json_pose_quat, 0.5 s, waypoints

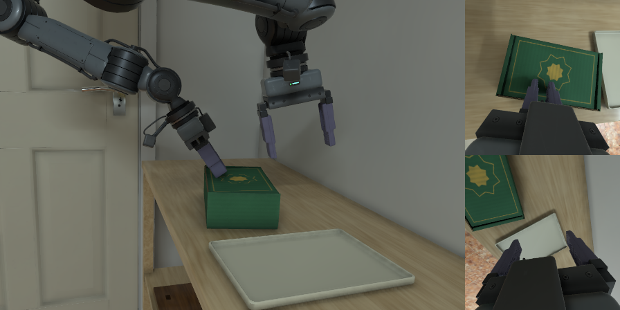R 443 -213 172, 23 -7 -97, 94 -26 24, 94. L 361 -20 86, 56 -15 -82, -27 -96 0, 20. Camera 81 -801 283, 36 91 -20, 93 -36 5
{"right": {"position": [0.443, -0.213, 0.172], "rotation": [0.096, 0.790, 0.602, 0.072], "gripper": 0.094}, "left": {"position": [0.361, -0.020, 0.086], "rotation": [0.040, 0.944, -0.129, 0.301], "gripper": 0.020}}

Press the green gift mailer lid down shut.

{"left": {"position": [0.351, 0.005, 0.129], "rotation": [0.041, 0.945, -0.128, 0.297], "gripper": 0.060}}
